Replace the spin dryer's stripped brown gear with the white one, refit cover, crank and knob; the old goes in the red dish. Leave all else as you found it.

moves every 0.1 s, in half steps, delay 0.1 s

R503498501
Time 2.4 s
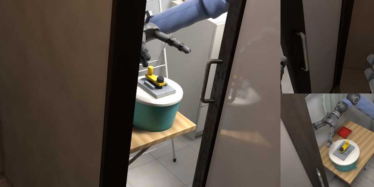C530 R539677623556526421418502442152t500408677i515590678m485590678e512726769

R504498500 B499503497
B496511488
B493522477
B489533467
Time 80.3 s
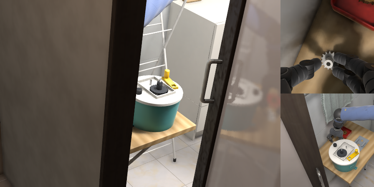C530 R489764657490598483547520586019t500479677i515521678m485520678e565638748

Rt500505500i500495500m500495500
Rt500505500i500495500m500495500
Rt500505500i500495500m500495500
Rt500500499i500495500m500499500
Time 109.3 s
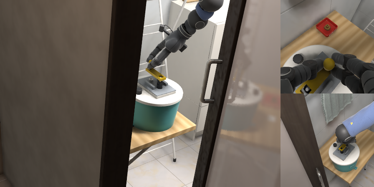C530 R533711671445582515522497598012t500483676i515517677m485518678e585576745

R502506499
R504506499
R504508499
R504508499
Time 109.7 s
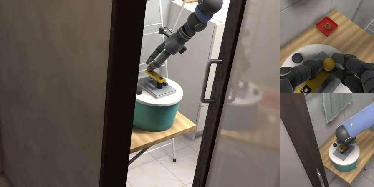C530 R533713671445582514522497598012t500483676i515517677m485518678e584577745

R504508499
R502508499e488524509
R502506499e485532516
R502506499e485534516
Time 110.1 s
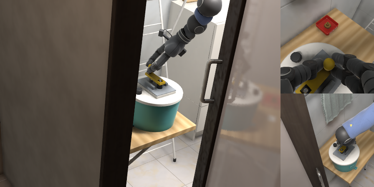C530 R533716671445582515522497598012t500483676i515517677m485518678e582580745

R504506499e487528511
R504502499
hold
hold
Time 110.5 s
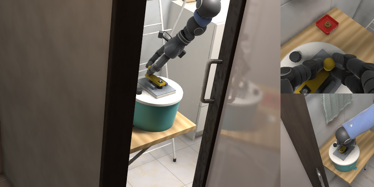C530 R533717671445582514522497598012t500483676i515517677m485518678e580584747

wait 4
Rt500505498i500496499m500495498
Rt500501500i500499500m500499500
Rt500499500i500501500m500501500
Rt500497500i500503500m500503500
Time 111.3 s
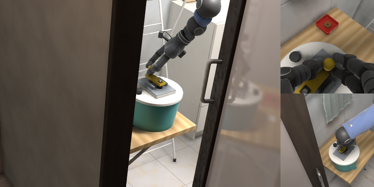C530 R533717671445582514522497598014t500482676i515518678m485519678e580584747

Rt500496500i500504500m500504500
Rt500492500i500507500m500508500
Rt500491500i500509500m500508500
hold
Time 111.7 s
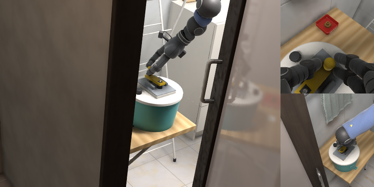C530 R533717671445582514522497598025t500476676i515524678m485524678e580584747

Rt500496500i500503500
hold
hold
R504496500t500499500
R504494500
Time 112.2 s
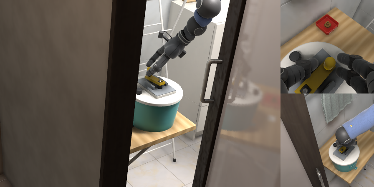C530 R533717671445582514522497598035t500471676i515528678m485529678e580584747

R502492499
R502486499
R504476499500498500500
R503458497502490499500
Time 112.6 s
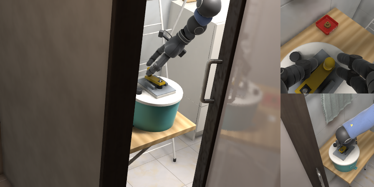C530 R533716671445582514522497598036t500470676i515528678m485529678e581584747

R502434495503474501500
R502432482505456502500
R501452457508440505500e505524577
R497482441510430509500e485572580
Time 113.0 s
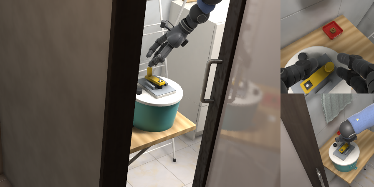C530 R533704669443582505502495600036t500470676i515528678m485529678e585579757

R495512440509430512500e478598583
R495530453506440511500
R498538473503458509500e489574557
R504530488502474506500e491564546
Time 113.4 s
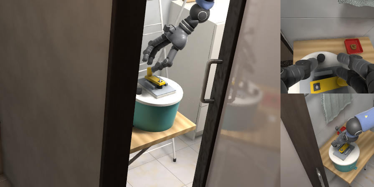C530 R531706657440578482455486588036t500470676i515528678m485529678e582594771

R505514496
R504502499
hold
hold
